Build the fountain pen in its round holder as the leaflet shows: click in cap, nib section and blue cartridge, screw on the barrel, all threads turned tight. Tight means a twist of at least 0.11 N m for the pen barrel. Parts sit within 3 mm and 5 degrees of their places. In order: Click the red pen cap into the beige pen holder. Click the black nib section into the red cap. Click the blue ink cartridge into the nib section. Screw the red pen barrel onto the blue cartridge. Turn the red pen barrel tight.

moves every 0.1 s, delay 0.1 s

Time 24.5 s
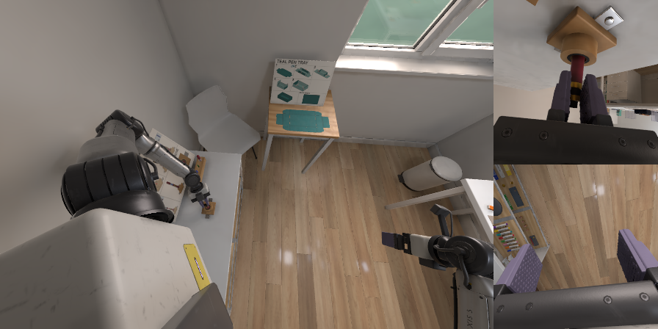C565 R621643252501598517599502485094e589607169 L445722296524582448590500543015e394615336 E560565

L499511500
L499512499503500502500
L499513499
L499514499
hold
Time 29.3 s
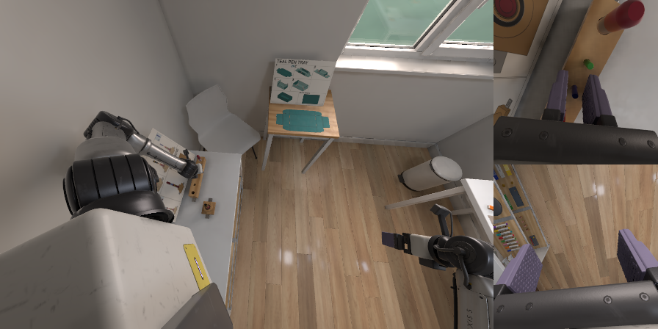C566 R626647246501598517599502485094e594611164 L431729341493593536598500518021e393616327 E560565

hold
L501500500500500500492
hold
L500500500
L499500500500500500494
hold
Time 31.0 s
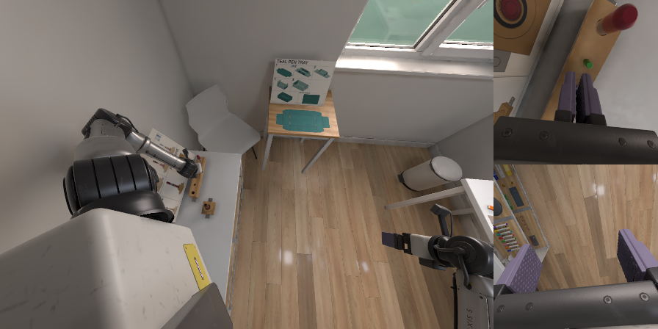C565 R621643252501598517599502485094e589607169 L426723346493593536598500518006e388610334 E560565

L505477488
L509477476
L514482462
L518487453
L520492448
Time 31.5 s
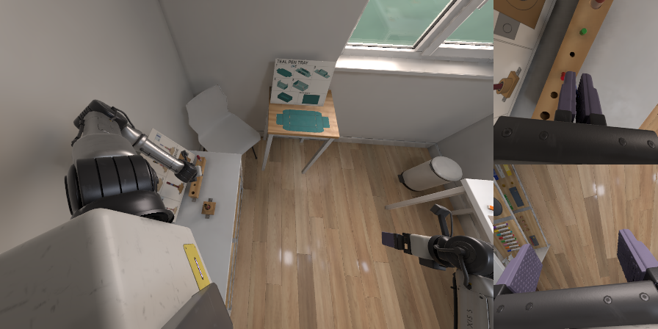C565 R621643252501598517599502485094e589607169 L430713337493593536598500518006e387604336 E560565

L521494447
L521495448e494531470
L520495448
L519495451
L518495456
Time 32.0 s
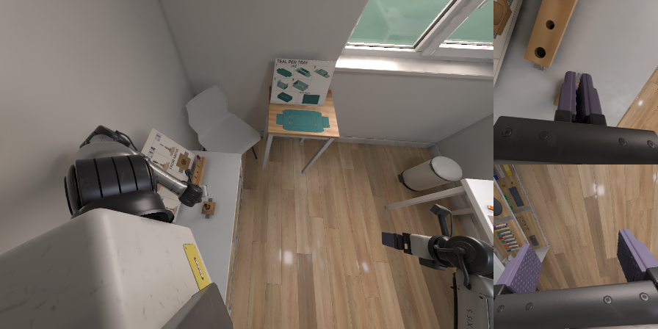C566 R626647246501598517599502485094e594611164 L446713303493593536598500518006e389622318 E560565

L513497468
L507498479
L503499491
hold
hold
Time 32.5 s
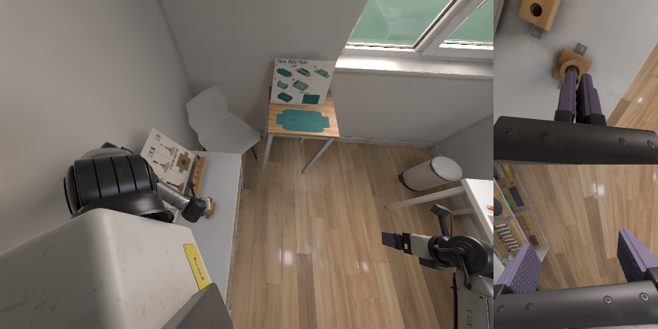C565 R621643252501598517599502485094e589607169 L446707296493593536598500518006e385627313 E560565

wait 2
L500503501
L500505501
L500508501
L500510500
L500510500
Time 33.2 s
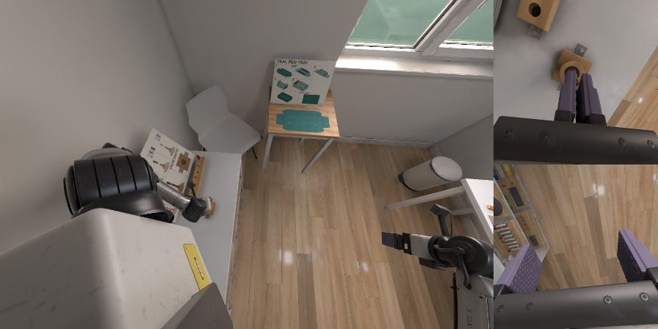C565 R621643252501598517599502485094e589607169 L446709296493593536598500518006e385628313 E560565

L500509500
L500509500
L500509501
L500509501
L499511501
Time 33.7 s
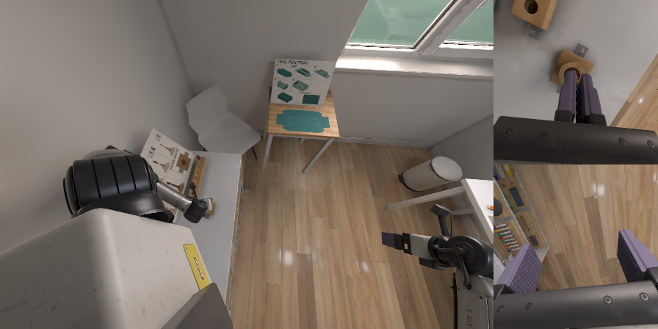C565 R621643252501598517599502485094e589607169 L446713296493593536598500518006e386630312 E560565

L499512501
L499513501
L499512501500500500500
hold
hold
L499508501
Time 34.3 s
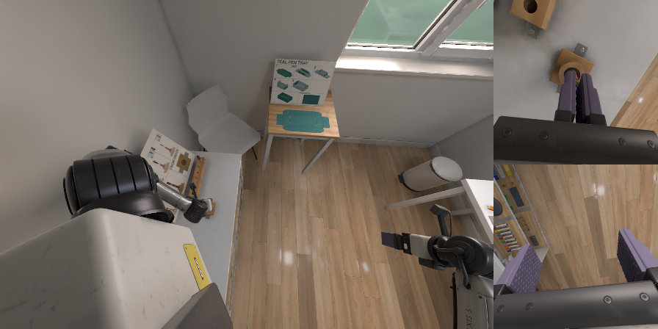C565 R621644252501598518599502485094e589608169 L446713296493593536598500518006e386630311 E560565

L499504501
L499501501
L500499501
L500498501
hold
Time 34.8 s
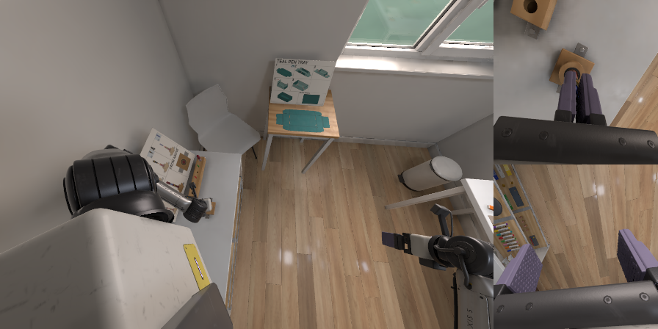C566 R626647246501598517599502485094e594611164 L451716291493593536598500518006e391633307 E560565

hold
L500499500500500500521
L500500500
hold
hold
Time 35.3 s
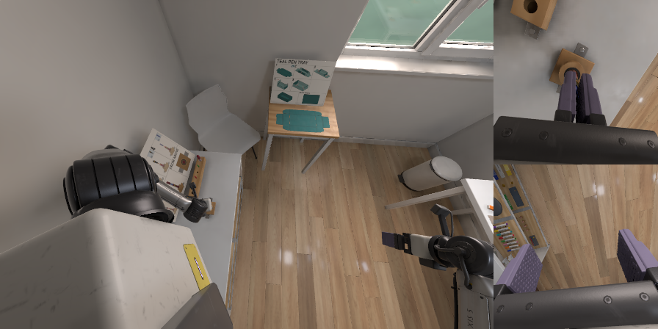C565 R624644252501598517599502485094e593608169 L449714295493593536598500519008e389630310 E560565

hold
hold
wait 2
L498500507499497499500
L496499515498492498500
L492499529497485497500
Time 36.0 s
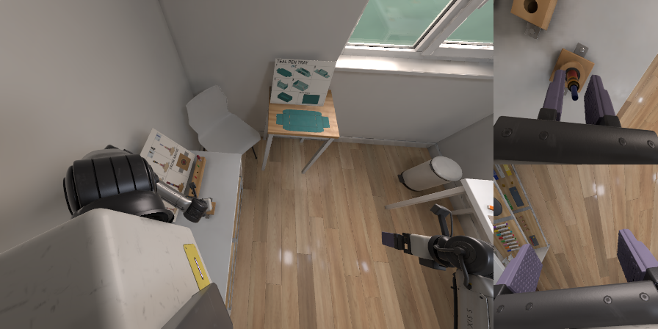C566 R626647246501598517599502485094e594611164 L451717291493593535598500520027e391633307 E560565

L489499539496479495503
L487498548495475494500
L486497551494472494505
L486497552494471494500
L486497552494472493500
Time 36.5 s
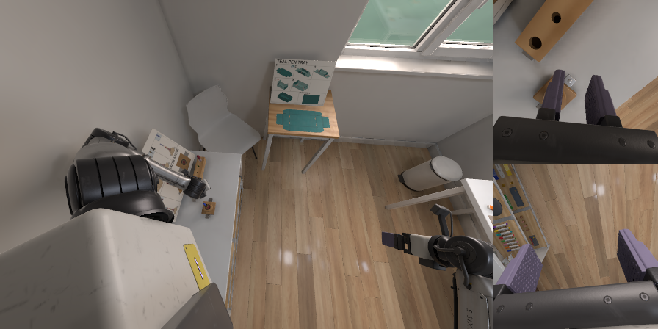C566 R626647246501598517599502485094e594611164 L445716311490596525584495554031e388621318 E560565

L486497552494472493500e499473519
L487497552494472494504
L487498551494472494500
L488497551494472494500
L488497550495473494500
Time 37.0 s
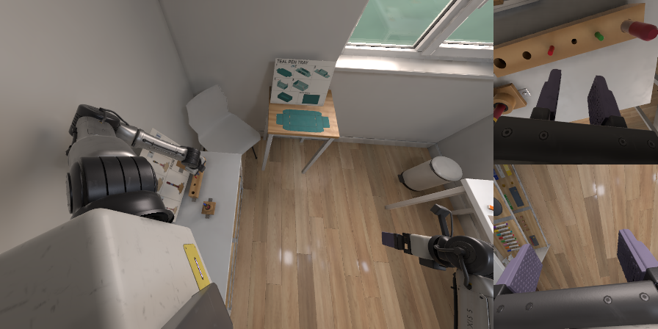C566 R626647246501598517599502485094e594611164 L438714338493599509546495589036e388607328 E560565

L490497545495476494500
L492499533496482496500
L495499521498488497503
L498500509499494499500
hold
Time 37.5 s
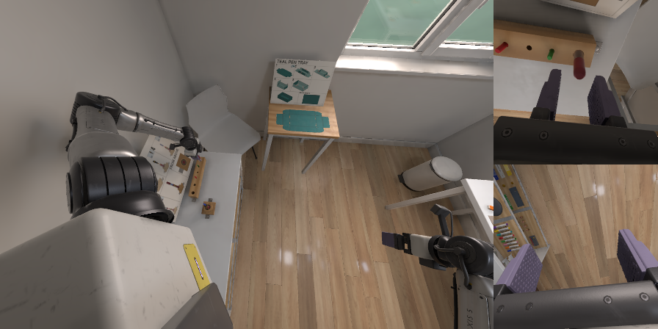C566 R626647246501598517599502485094e594611163 L434713358500600500510500600036e391602333 E560565

hold
hold
L499500500
hold
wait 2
L500508500
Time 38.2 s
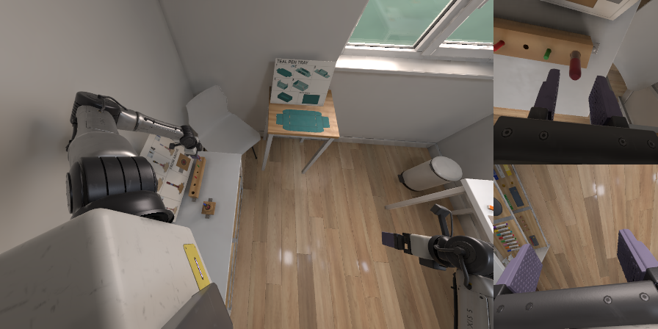C566 R626647246501598517599502485094e594611164 L433713359500600500508500600039e391602333 E560565

L500517500
L500525498
L500526499500500500492
L501521499
L501514500
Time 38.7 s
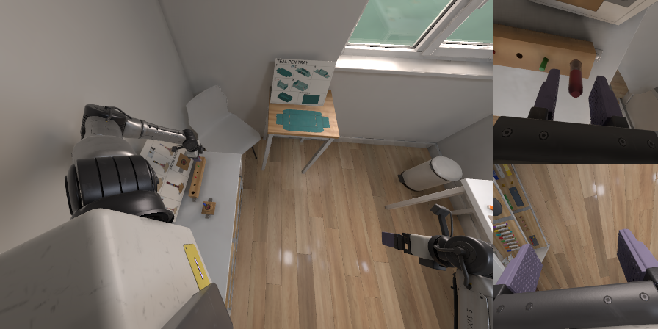C566 R626647246501598517599502485094e594611164 L433722359500600500508500600039e392611329 E560565

hold
hold
L500500500500500500492
L500500500
L500500500500500500492
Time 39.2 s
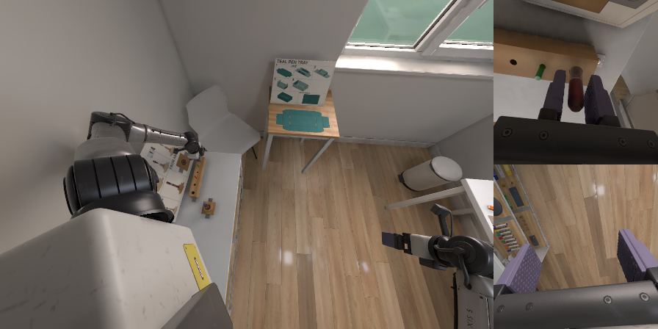C566 R626647247501598517599502485094e594611164 L433725359500600500508500600023e393615328 E560565

hold
L500500500500500500493
hold
L500500500500500500493
L500499500
L500493500
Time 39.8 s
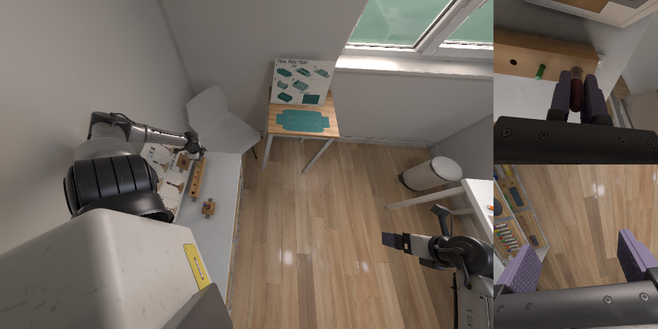C566 R626647246501598517599502485094e594611164 L433725359500600500508500600016e393615328 E560565

L499487500
L499480500
L501477496500498500500
L505475483500490500500e490478503
L508476468500481500500e484483494
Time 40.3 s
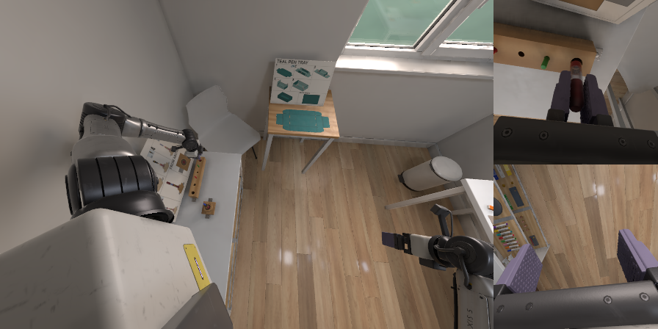C566 R626647247501598517599502485094e594611163 L433718358500600500507500600016e391607331 E560565

L509482460499471500500e480496482
L509488461499463499500
L509493462500458500500
L509494463500458500500
L510494463500458500500
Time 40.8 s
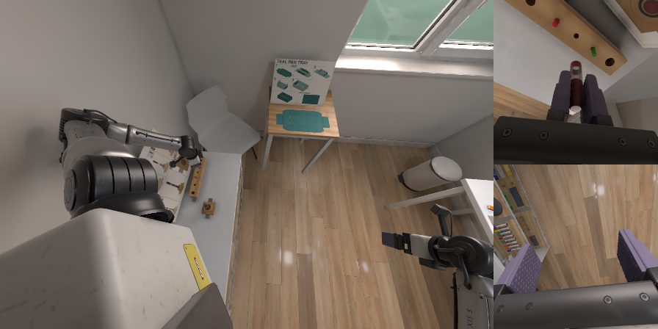C565 R621643252501598517599502485094e589608169 L433706346500600500456500590016e377604326 E560565

L509494464500458500500
L509495464500458500500
L509494464500458500500
L509494463500458500500
L509494464500458500500
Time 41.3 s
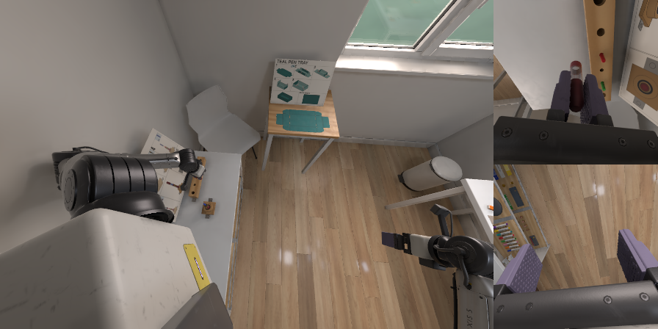C565 R621643252501598517599502485094e589608169 L438702327500600500407500536016e370618300 E560565

L510495464500459500500
L510494464500459500500
L509494464500458500500
L509494464500458500500
L509495465500460500500e523512437
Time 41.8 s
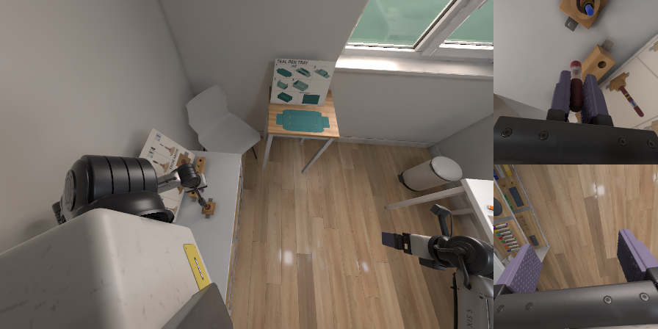C565 R621643252501598517599502485094e589607169 L442699308500600500407500463016e375631267 E560565

L508495468500464500500
L506496476500473500500
L504497485500482500500
L502499493500491500500
L500500498
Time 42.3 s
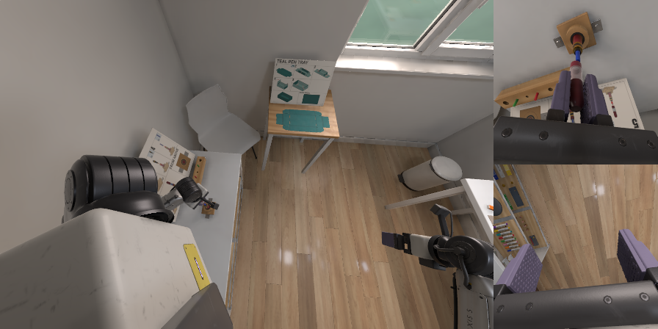C565 R624644252501598517599502485094e593608169 L449698293500600500442500419016e389635239 E560565

hold
hold
L500503500499501500500
L501506499
L501510500
